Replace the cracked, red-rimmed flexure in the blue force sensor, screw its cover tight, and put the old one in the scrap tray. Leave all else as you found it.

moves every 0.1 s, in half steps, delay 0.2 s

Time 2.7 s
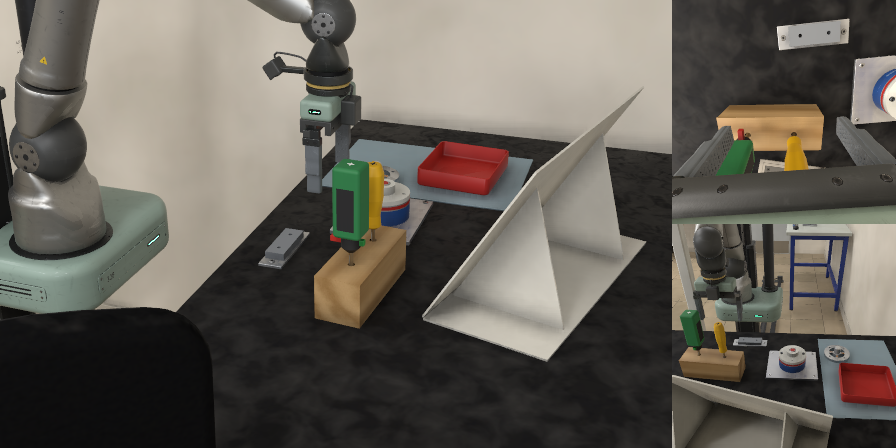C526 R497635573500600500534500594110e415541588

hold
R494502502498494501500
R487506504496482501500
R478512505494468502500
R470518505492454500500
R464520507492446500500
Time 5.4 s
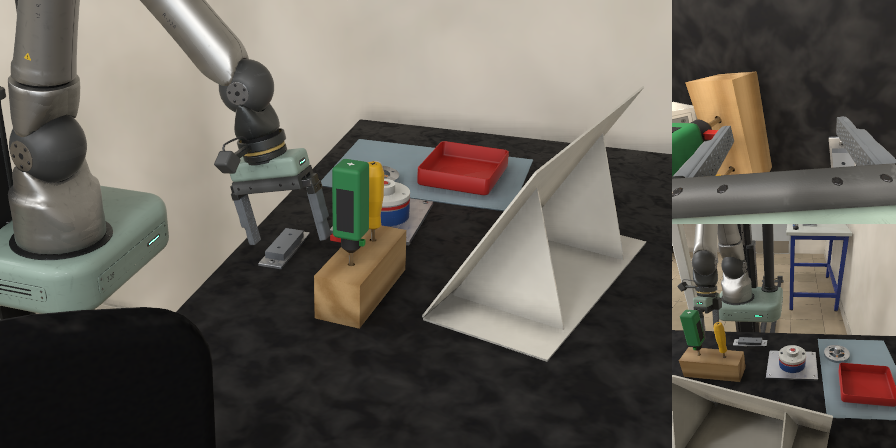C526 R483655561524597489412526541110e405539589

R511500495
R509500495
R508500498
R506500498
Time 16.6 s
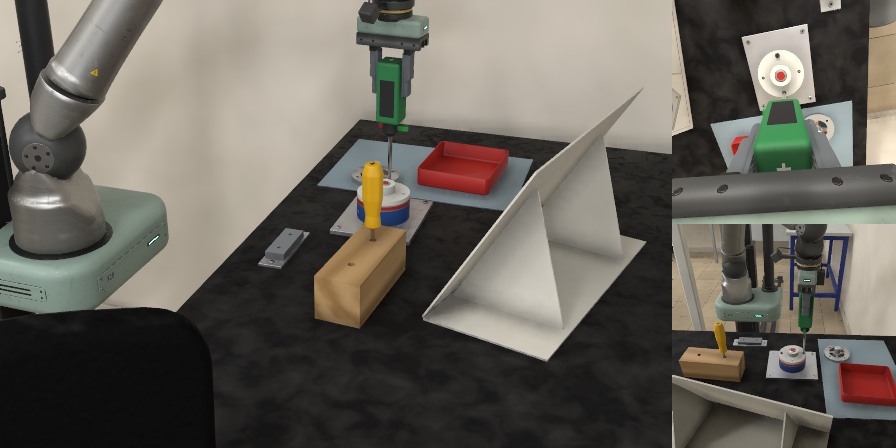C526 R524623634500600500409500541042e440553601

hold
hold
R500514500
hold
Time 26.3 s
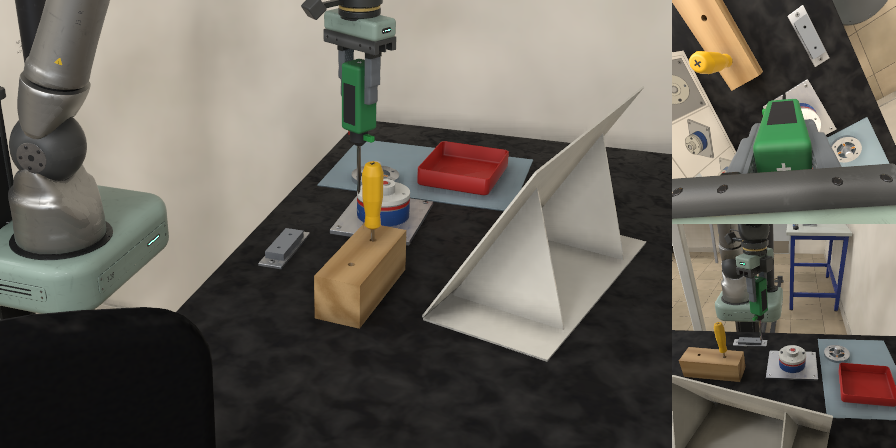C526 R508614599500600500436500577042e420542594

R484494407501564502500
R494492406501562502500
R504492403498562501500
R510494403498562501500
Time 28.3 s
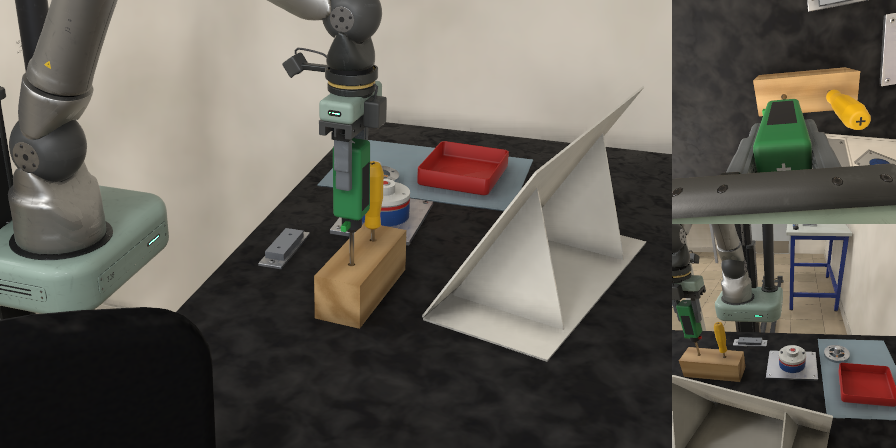C526 R505630551500600500541500591042e424545583

R500514500
hold
hold
R500500500498500501524
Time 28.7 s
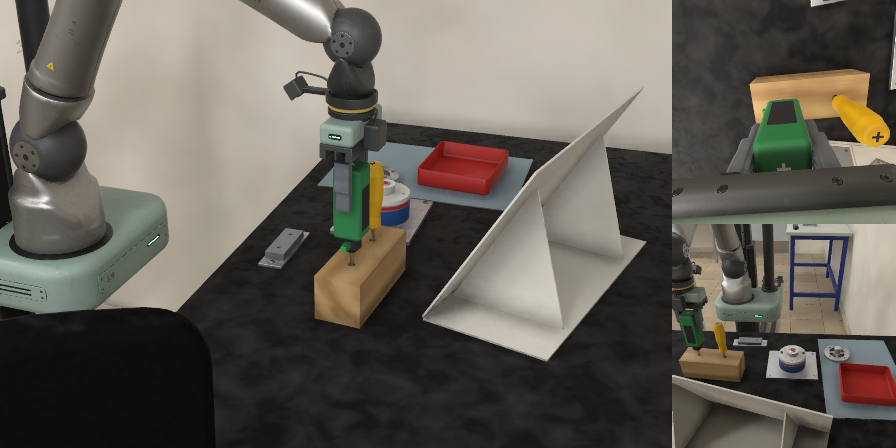C526 R505636551500600500540500591042e426546582

hold
hold
hold
hold
hold
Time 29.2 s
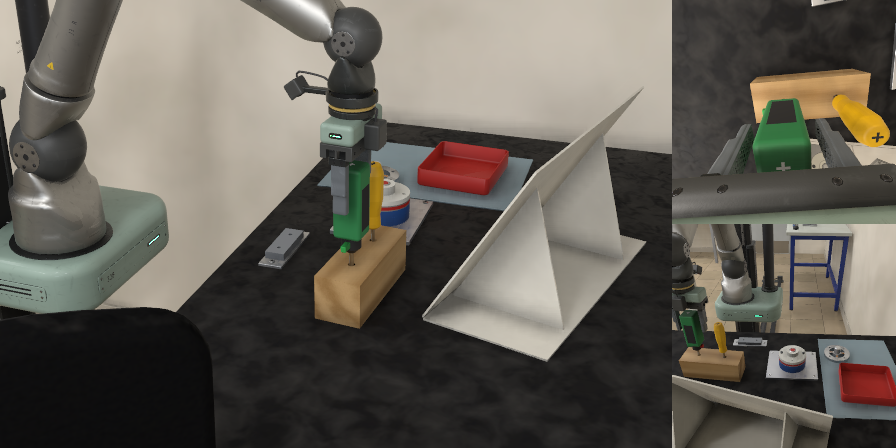C526 R505636551500600500540500591066e426546582

R500480500
R500458500
R500438500
R501430502
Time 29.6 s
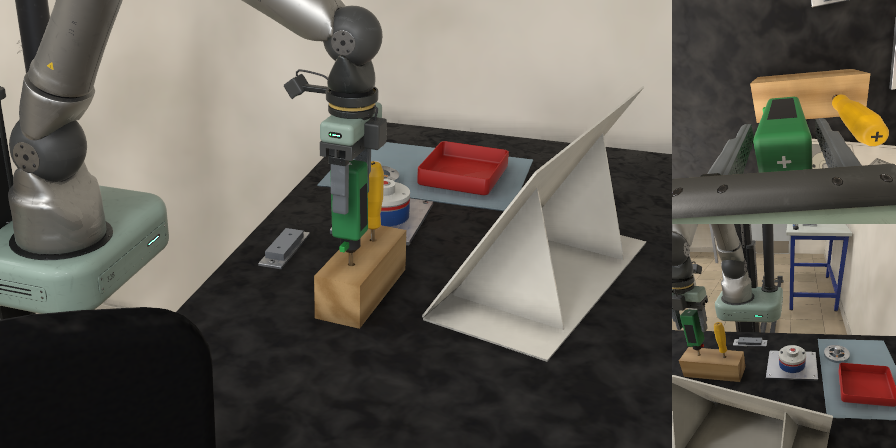C526 R505634551500600500541501591066e425546582

R500444508500504500500
R504464520500508500500
R510482547500516500500
R517494574500524500497
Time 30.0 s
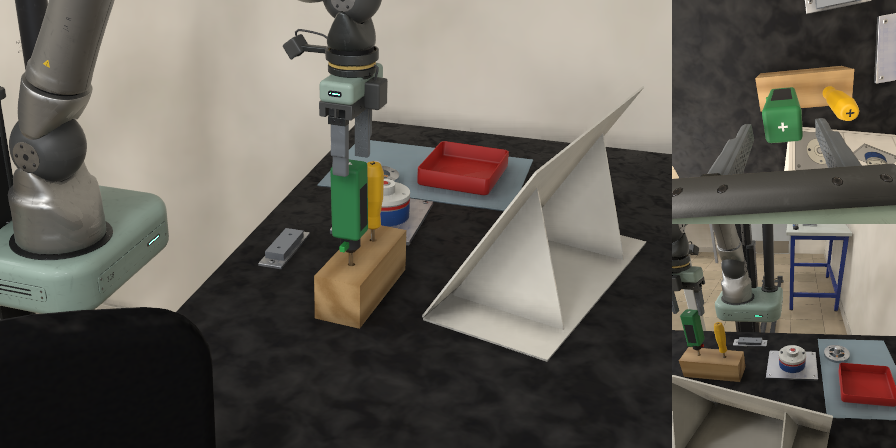C526 R505621552500600499542500591066e422544584

R520506592500530500500
R519512597502532499500
R520516599502532499500
R522518598500534500500
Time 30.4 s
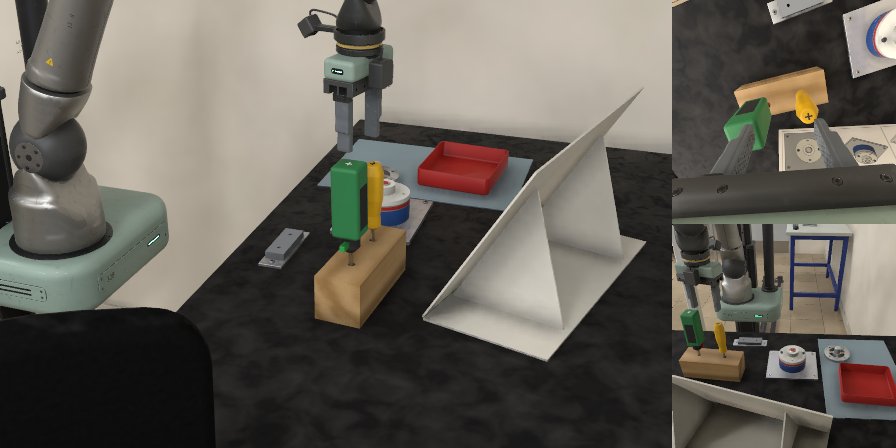C526 R509619569500600499559500580063e422544590

R522520598500534500500
R520520599500532500497
R519524597502532499500
R520532594502532499500
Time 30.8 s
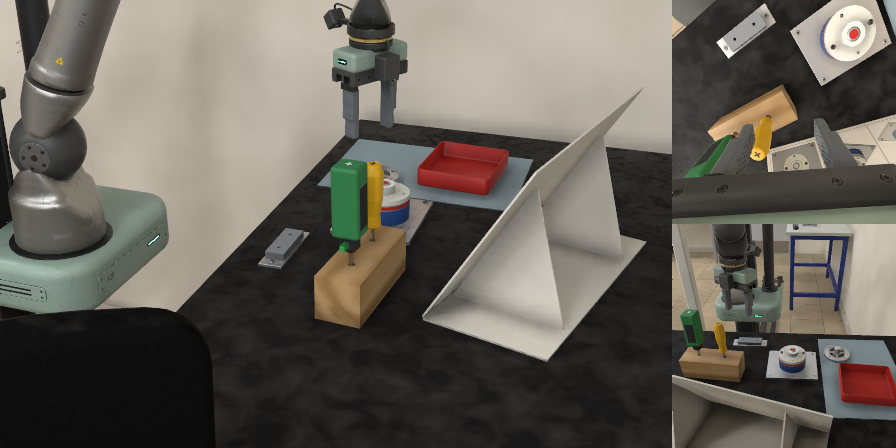C526 R513623589500600499576500565063e425544594

R519544588500530500500
R518554585500528500500
R516568573502524499500
R514578559502520499500
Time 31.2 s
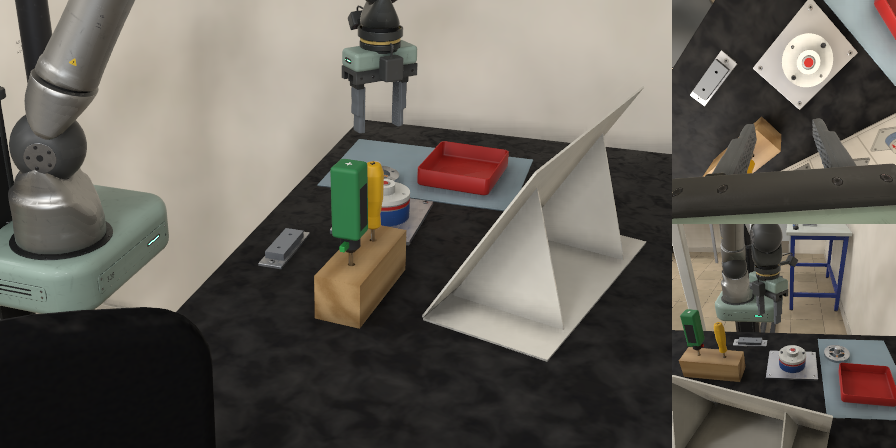C526 R518632612500600499591501542060e433548602

R509588543500514500500
R504590528500508500500
R502576514499506498500
R502558506
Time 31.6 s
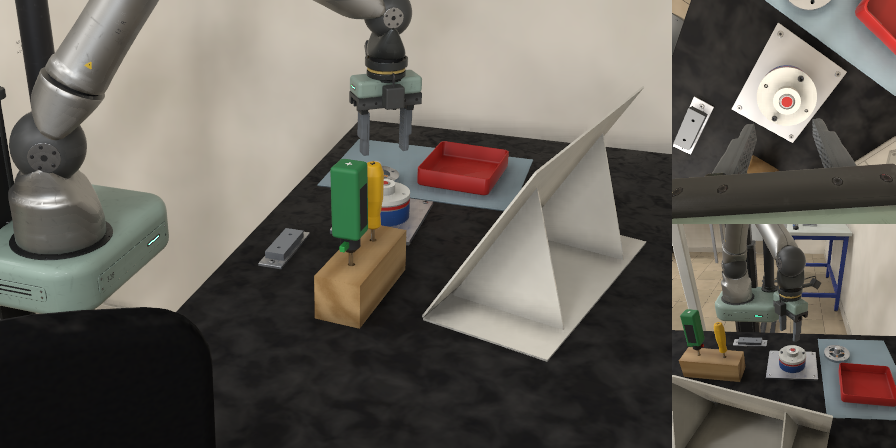C526 R520647623499600500595501530060e439553607

R501544502
R499534498
R500518500
hold
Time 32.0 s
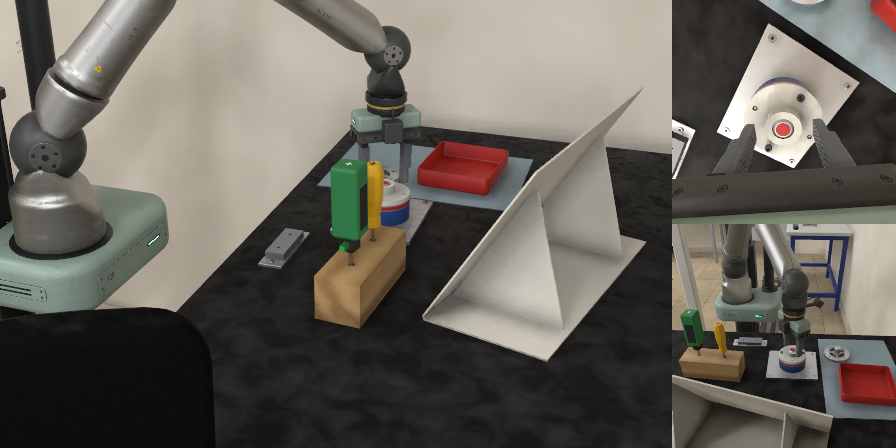C526 R521663625500600499596500527060e445557609

R500500500
R500500500500500500460
R500500500500500500460
R500500500500500500460
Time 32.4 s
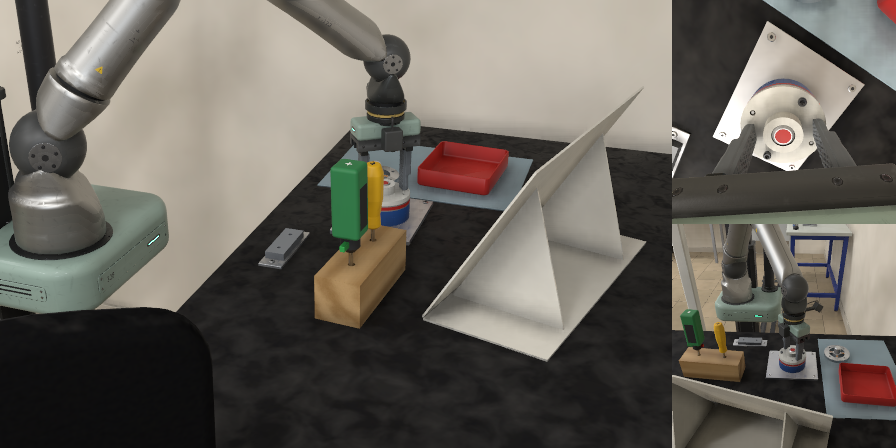C526 R521664625500600500596500528060e446558609

R500500500500500500490
R500500500500500500490
R500500500500500500490
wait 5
R500488500
R500474500
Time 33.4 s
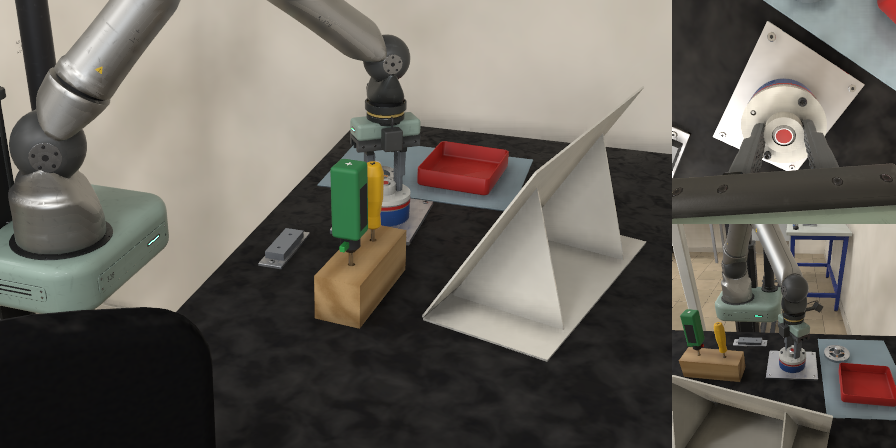C526 R521664625500600500596500527039e446557609

R498462501
R494458502
R473468508
R449484518
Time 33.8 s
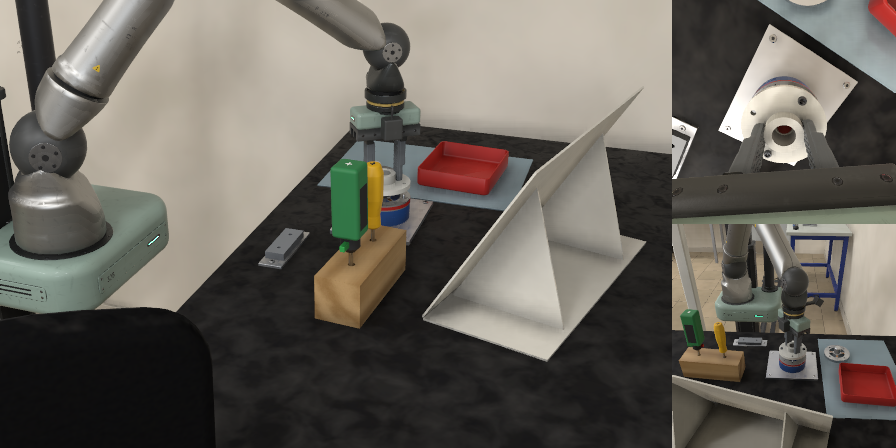C526 R520658625500600500596500527039e444556609

R426502525
R413518529
R411532529
R416544528
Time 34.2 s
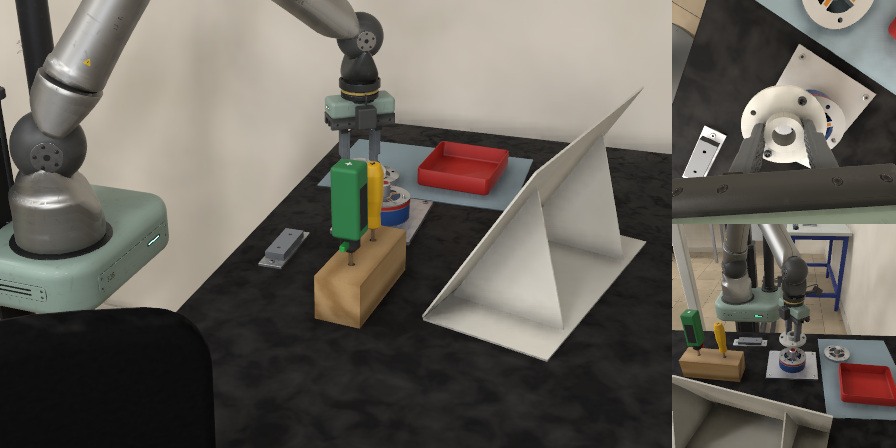C526 R505657630501600500596500527039e432549609

R435554520
R460558512
R481548506
R492534502
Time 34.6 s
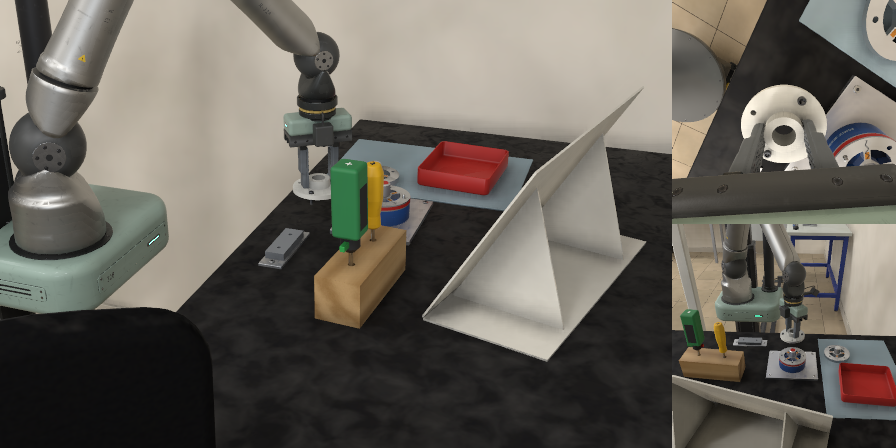C526 R491667635500600499596500528039e428547611

R498524501
R502520499
R499512498
hold
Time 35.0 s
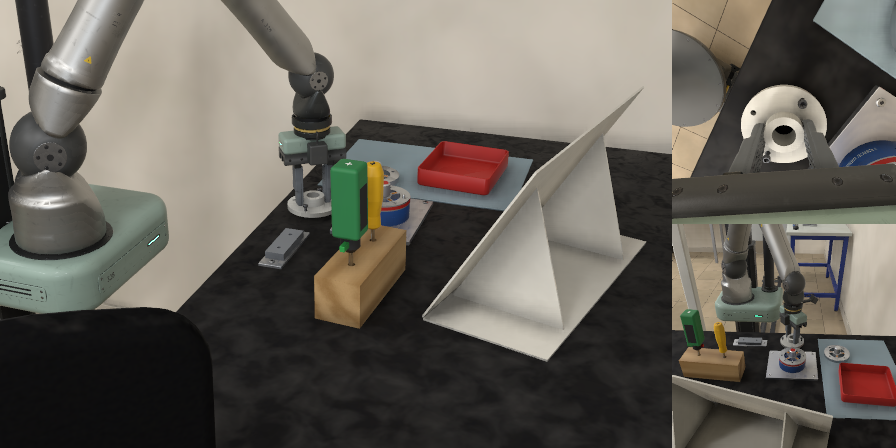C526 R490675636500600500596500527039e432549613

R500500500
hold
R500502500500500500519
hold
hold
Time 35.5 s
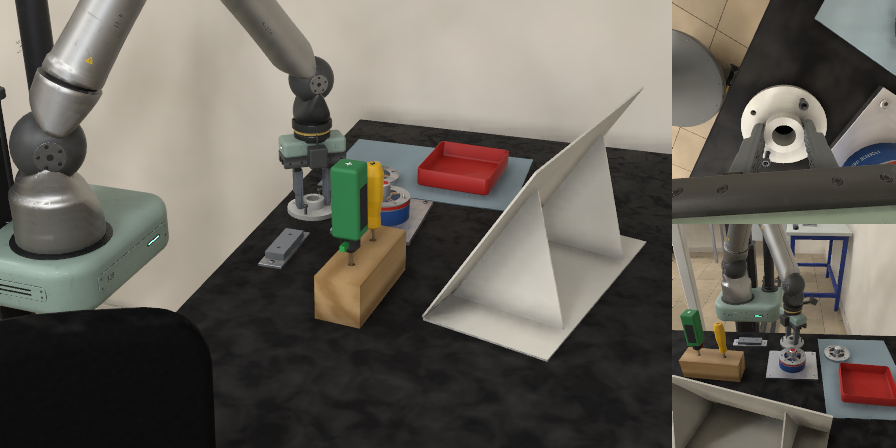C526 R490676635500600500596500527045e433550613

hold
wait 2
R500480500
R504460499
R513442496
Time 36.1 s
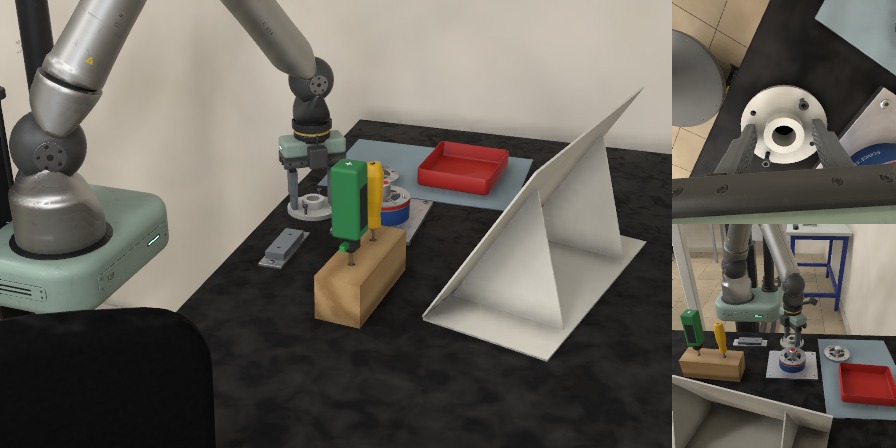C526 R490675635500600499596500527058e433550613

R531432491500500500494
R555440483
R578454476501500502494
R587470471
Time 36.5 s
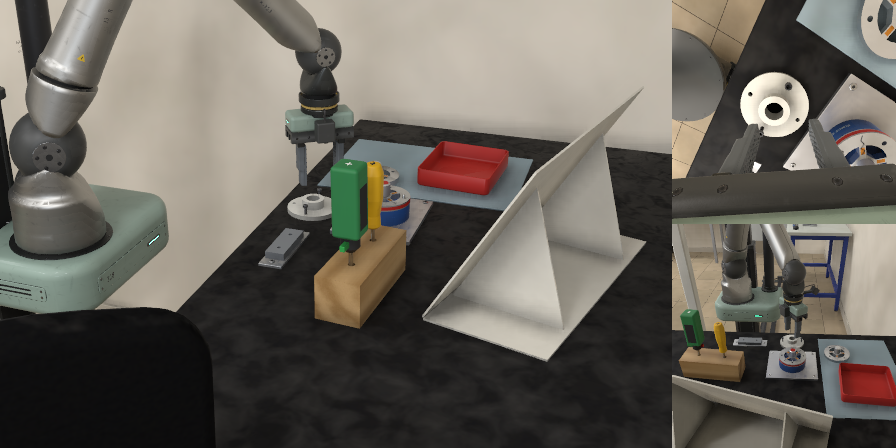C526 R497660633500600500596500527052e429547610

R589482471500500500497
R580500475e553532488
R563514479
R536526487
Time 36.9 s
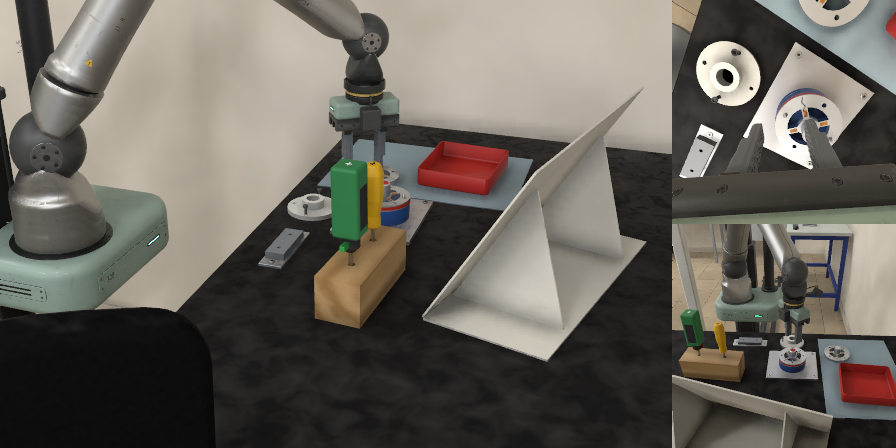C526 R516656627499600500596501528043e440553608

R513536496
R502538499
R500532500
R500518500
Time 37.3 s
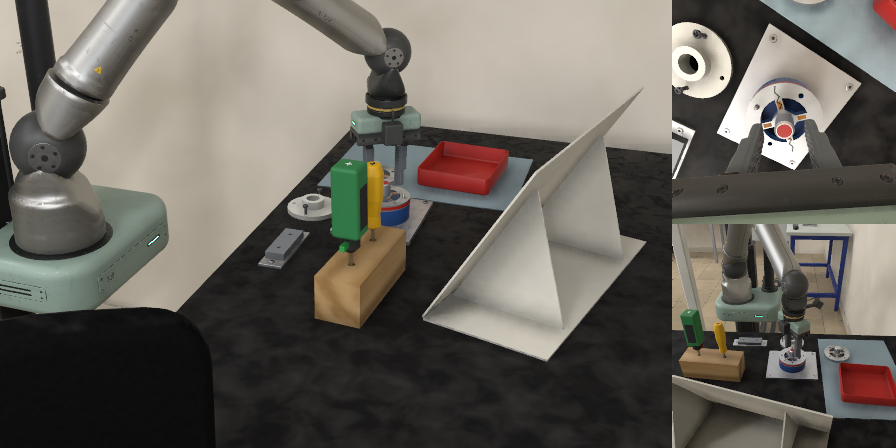C526 R521663625499600500596501528043e446558608

hold
hold
R500498500500500500460
R500500500500500500460
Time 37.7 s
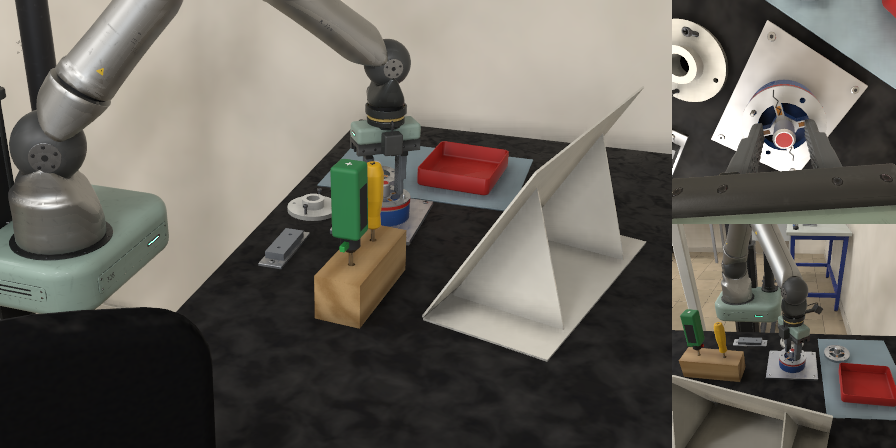C526 R521666625500600500596500528043e447558608

R500500500500500500463
hold
hold
hold
R500486500
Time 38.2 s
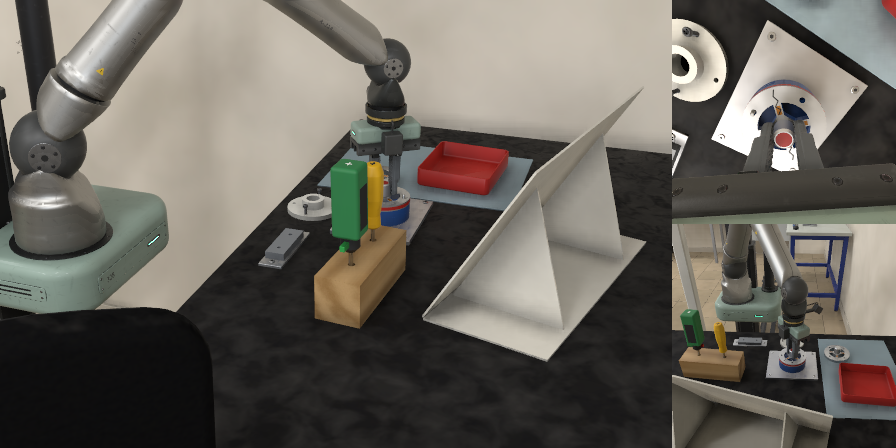C526 R521666625500600500596501528021e447558608

R500472500
R506464500
R518466499
R544476493
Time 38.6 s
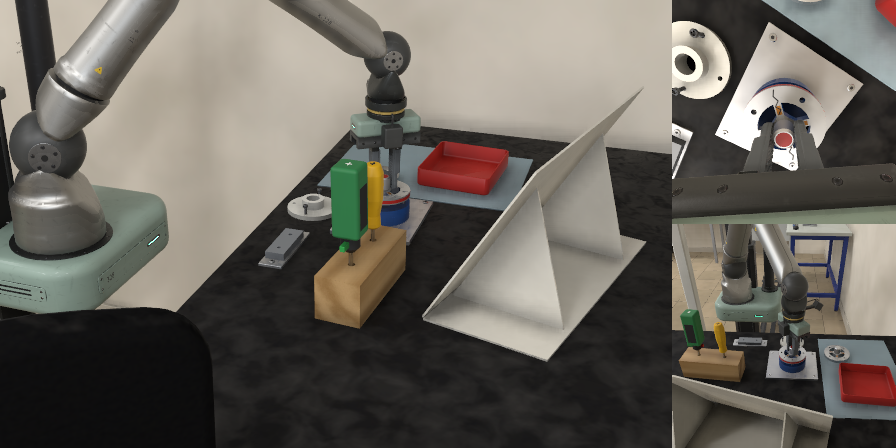C526 R521662625500600500596500528021e445557608

R572490488
R590508485
R595518483
R593534484
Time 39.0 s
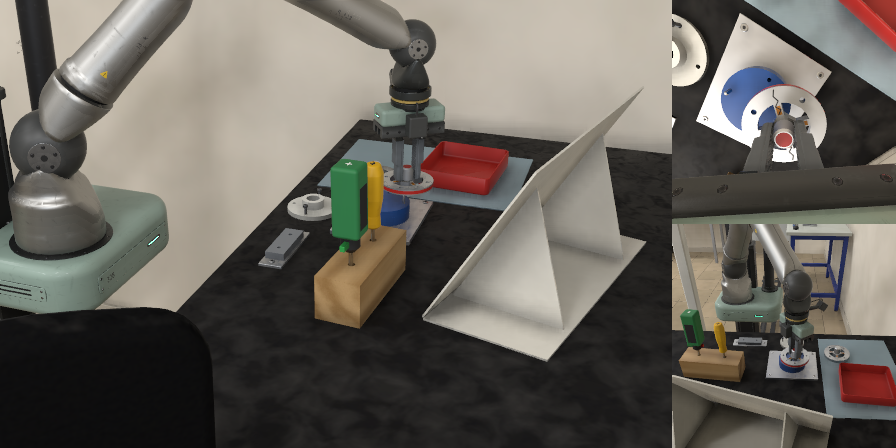C526 R533658623499600500596501528021e450561608

R584548487
R556556493
R528556496
R510542499
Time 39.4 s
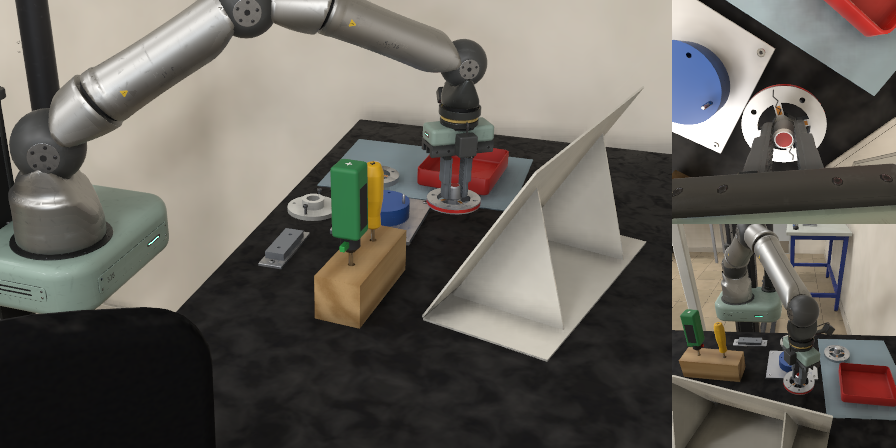C526 R552666620499600500596501528021e466579608

R502526499
R498512501
hold
hold
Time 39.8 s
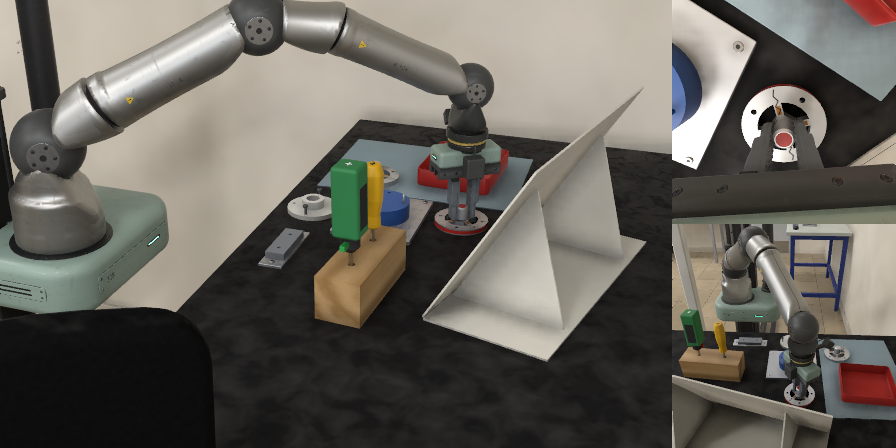C526 R554675620500600500596500528021e470586608

R500502500500500500522
hold
hold
hold
hold
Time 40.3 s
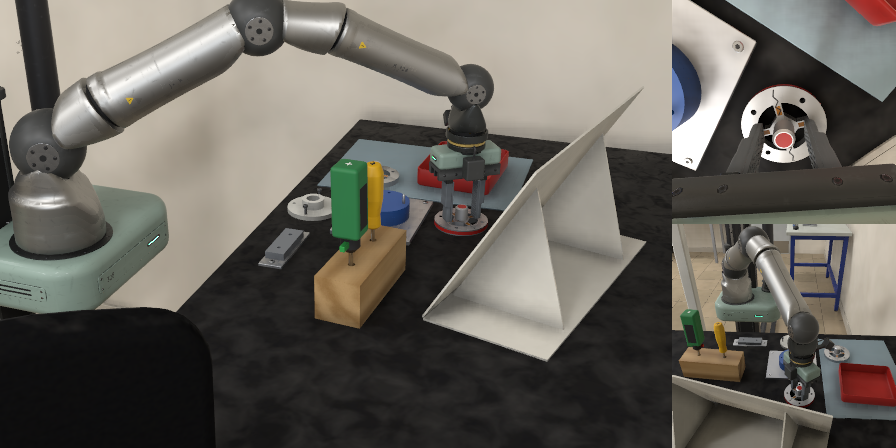C526 R554675620499600500596501528043e470586608

hold
R500480500
R499462502
R496456507
R488462516
R472468540
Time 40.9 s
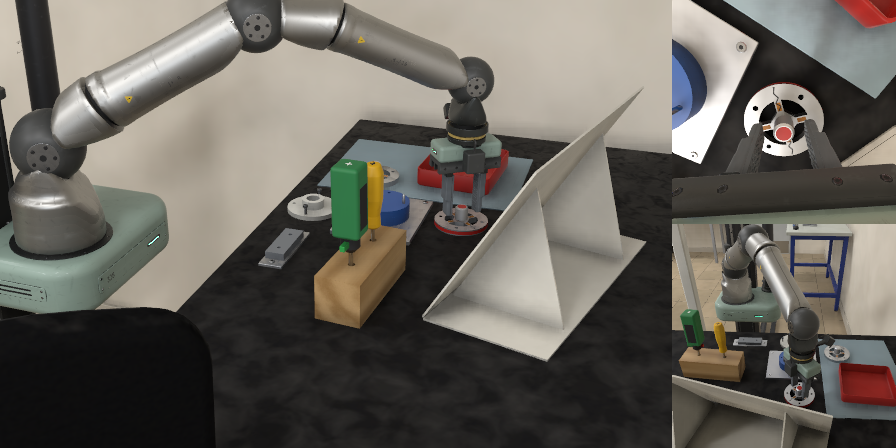C526 R554670620500600500596500528043e469584608

R455476564
R446482577
R443488580
R441494581
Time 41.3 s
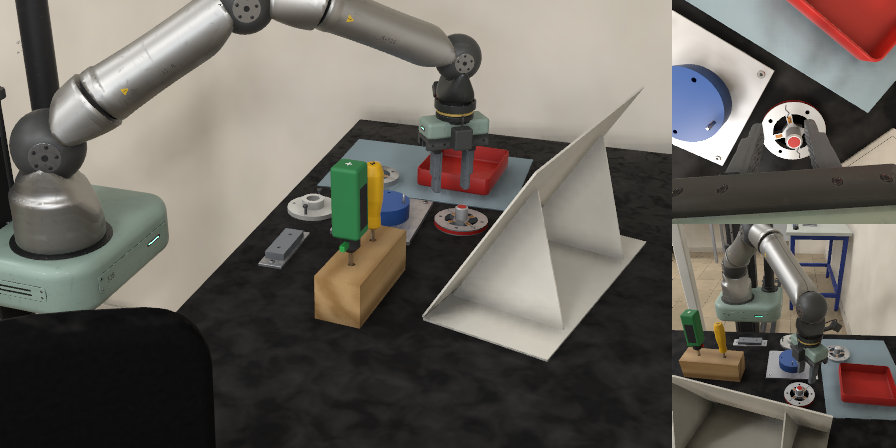C526 R548663629500600500596500528043e464577612

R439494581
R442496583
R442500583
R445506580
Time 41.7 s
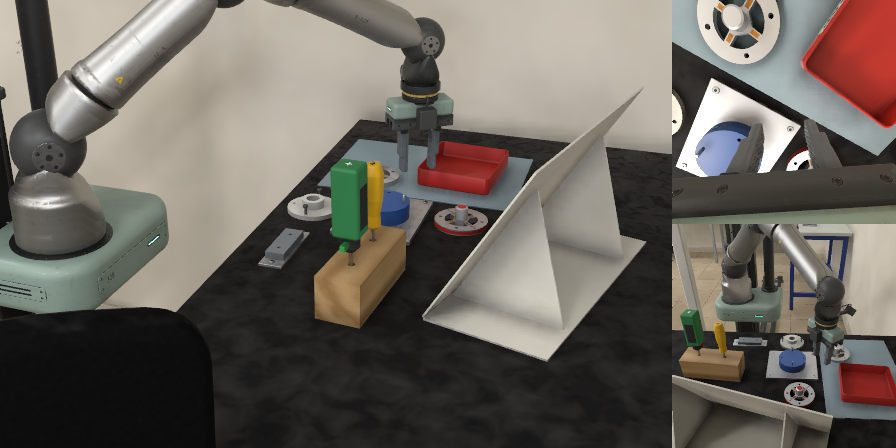C526 R535661647500600500596500528043e456569620

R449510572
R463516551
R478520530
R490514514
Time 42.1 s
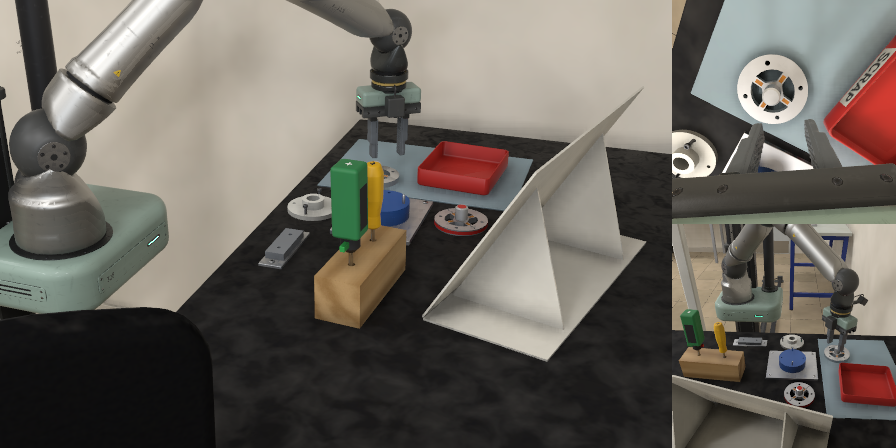C526 R523662664500600500596500528043e450566627

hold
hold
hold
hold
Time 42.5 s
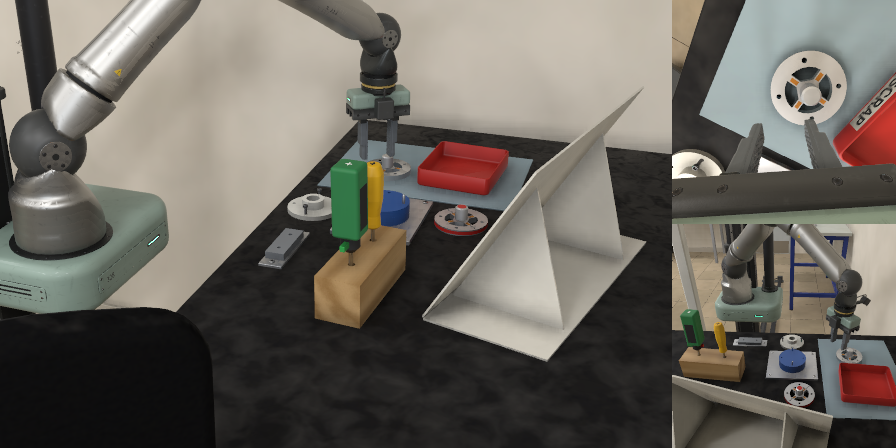C526 R520665668500600500596500528043e449567630

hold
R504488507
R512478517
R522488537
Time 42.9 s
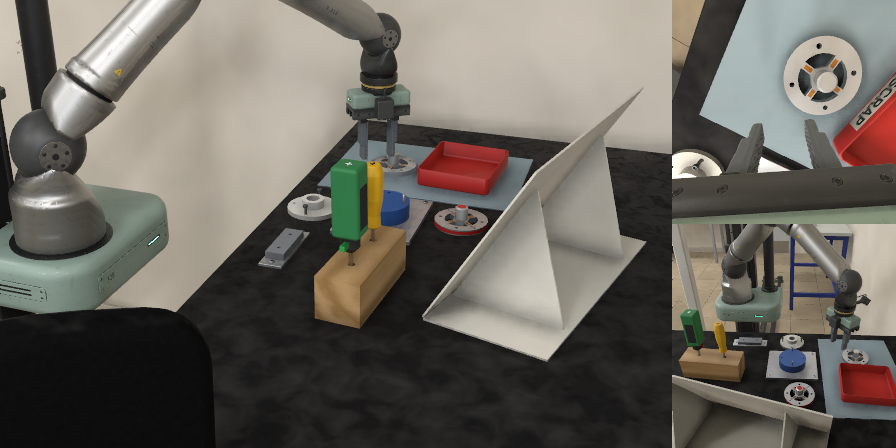C526 R520665668500600500596500528043e449567629

R533506553
R533520553
R527524542
R516530524
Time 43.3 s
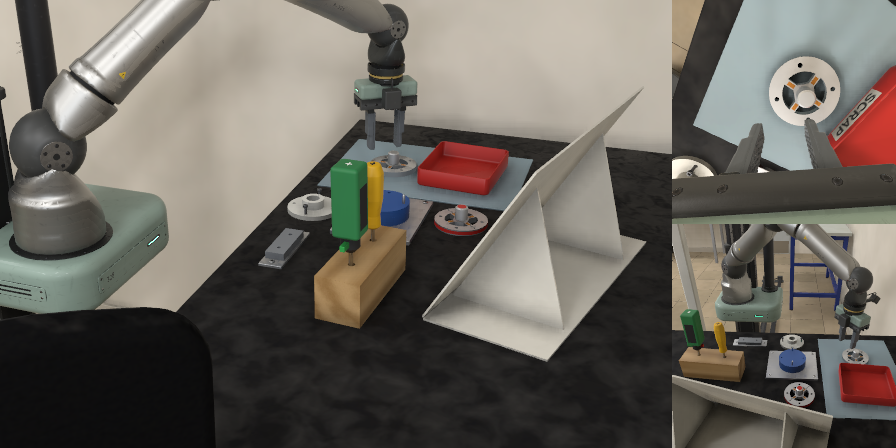C526 R525663676499600500596501528043e452572634

R507534508501500498500
R501532502
R498530501e509508495
R499518498
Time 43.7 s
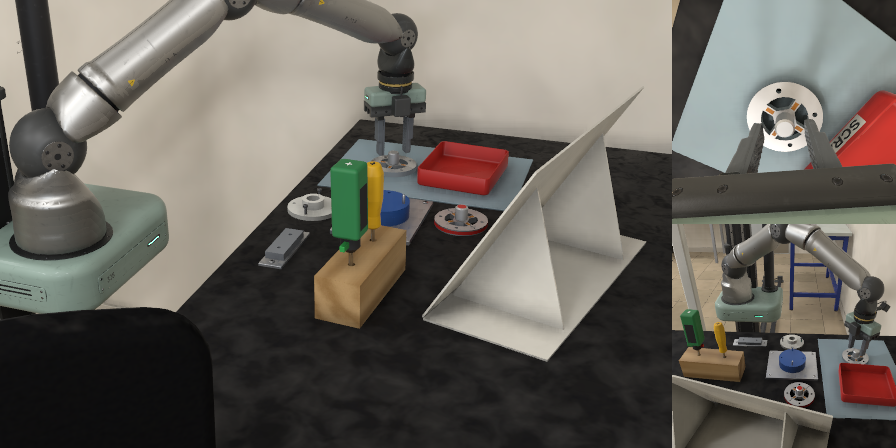C526 R529670682500600500596500528043e456580638

R501506498
hold
R501500502500500500460
R500498500500500500460
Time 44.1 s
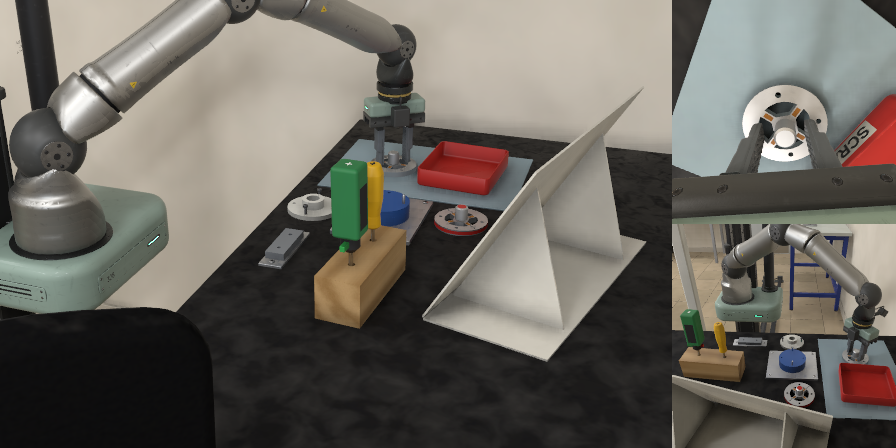C526 R528674682500600500596500528043e457581637

R500500500500500500460
R500500500
hold
hold
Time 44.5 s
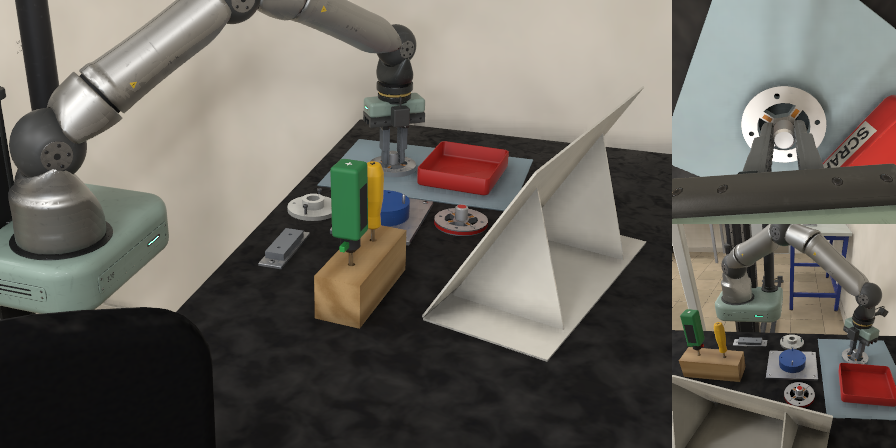C526 R528674682500600500596500528021e457581637

R499484498500498500500
R500470492500496500500
R497462470500488500500
R491462444501476502500
R489462424500468500500
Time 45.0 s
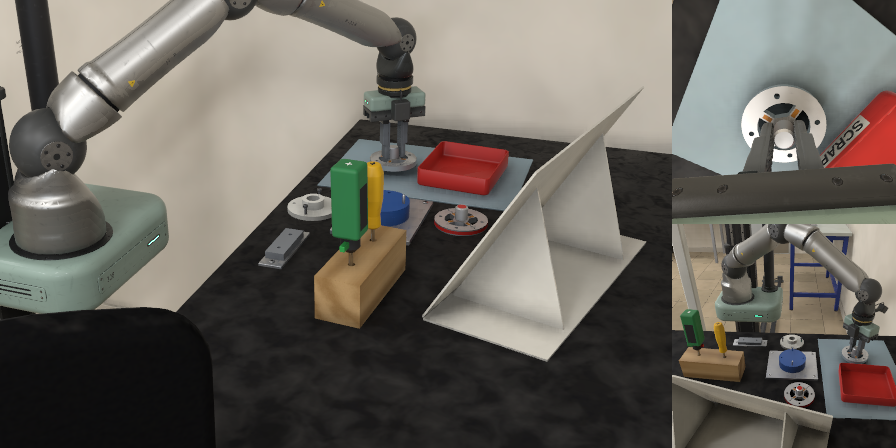C526 R528669679500600500595500532021e456577635

R490468413500464500500
R488472407500462500500
R488476405498460501500
R488478407498460501500
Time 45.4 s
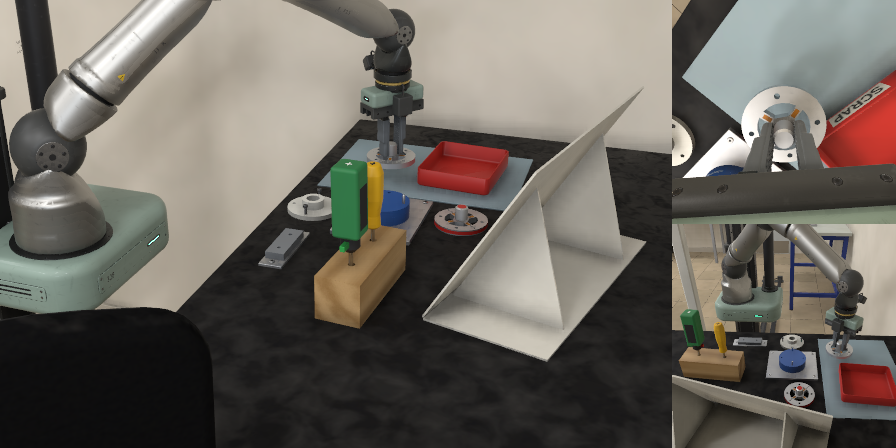C526 R526661660501600500582499557021e452566622

R488480405501460502500
R488482405501460502500
R489486409500462500500
R491496421500466500500
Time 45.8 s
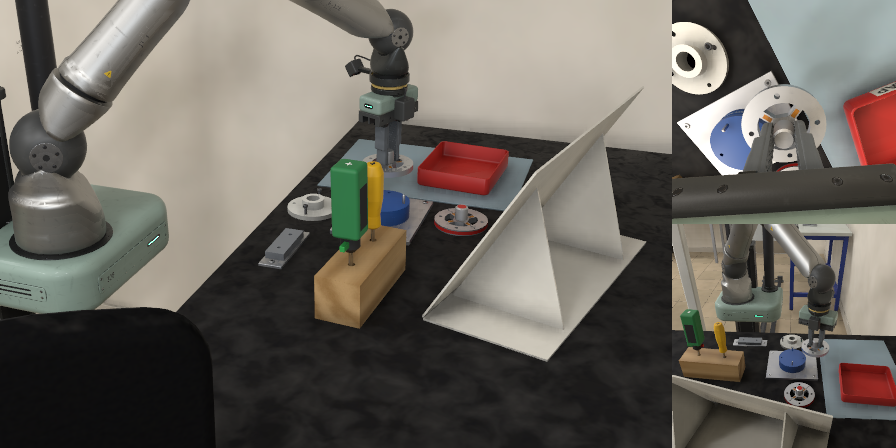C526 R523657639500600500561500580021e447559609

R491506438498474501500
R496516466498484501500
R498522488
R499516498
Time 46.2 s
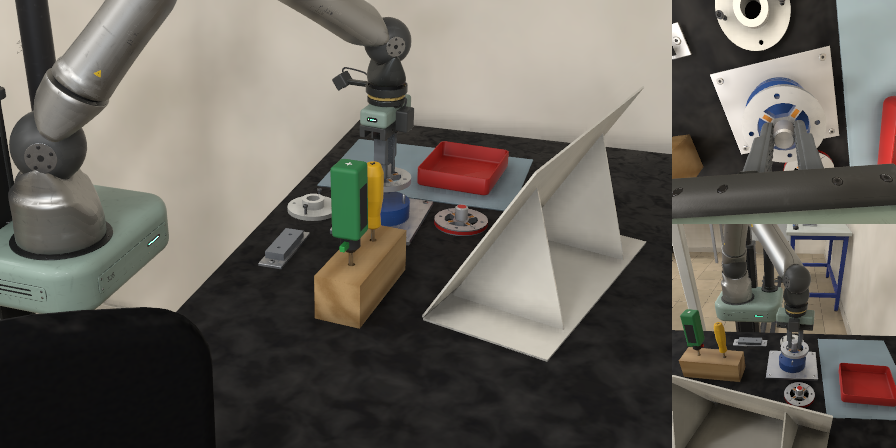C526 R521658626500600500544500590021e445556603

hold
R500498500
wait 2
R500504500
R500508500
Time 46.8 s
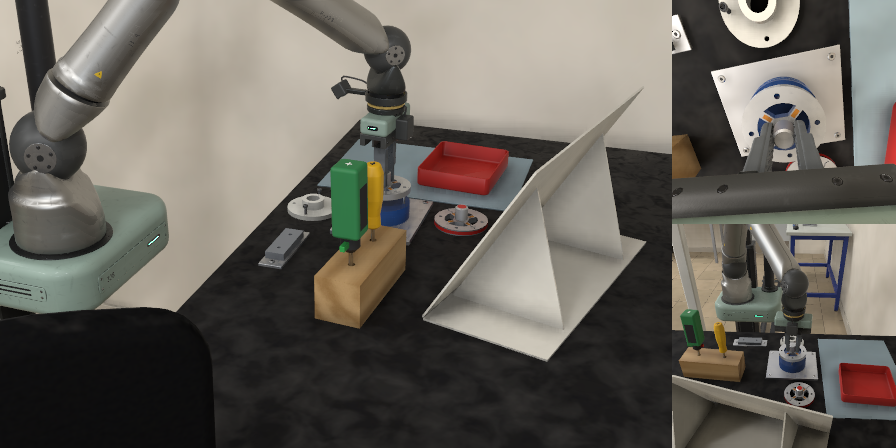C526 R521660625500600500543500590021e446557602

R499510498
R498510499
R500512500
R500512500
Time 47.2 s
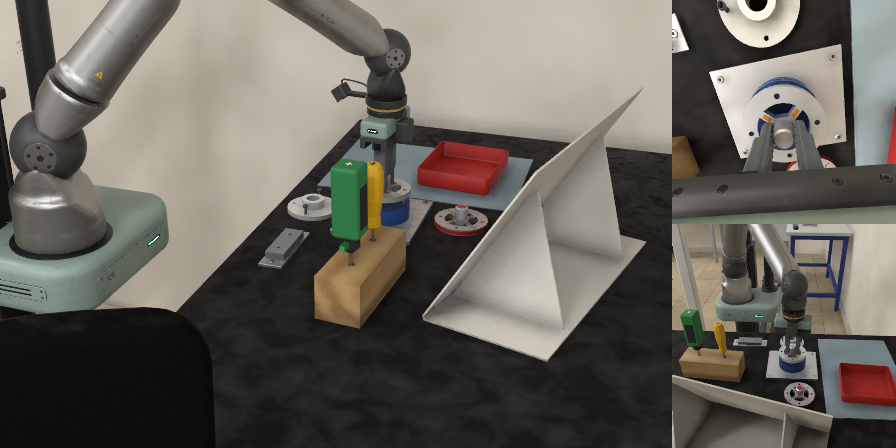C526 R521662625500600500543500590021e446557602

R500510500
R500510500
R500508500
R500504500
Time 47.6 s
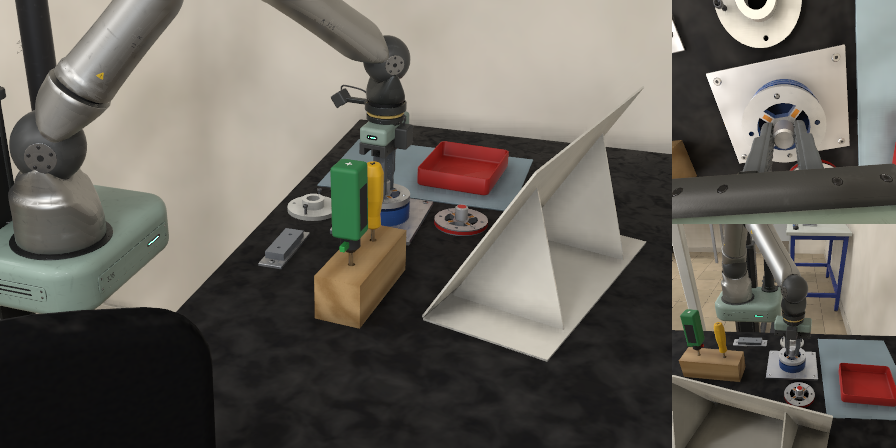C526 R521664625500600500543500590021e447558602

hold
hold
R500502500500500500522
hold
hold
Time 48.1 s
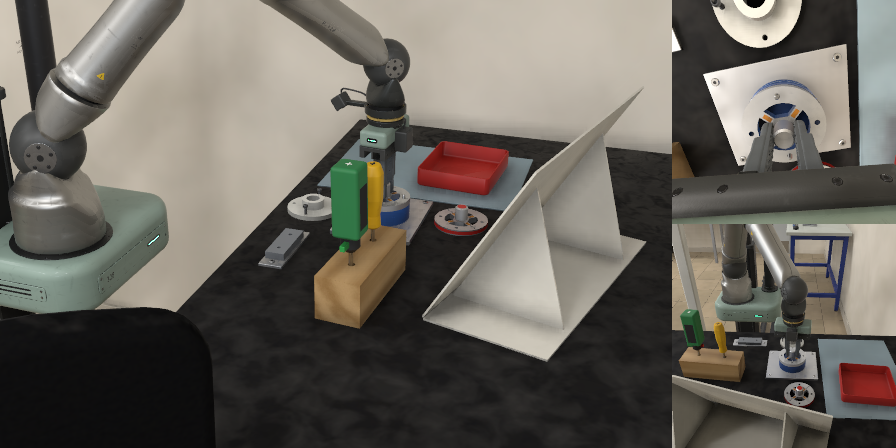C526 R521666625500600500543500590021e448558602

hold
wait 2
R500480500
R498460501
R490456503500508500500
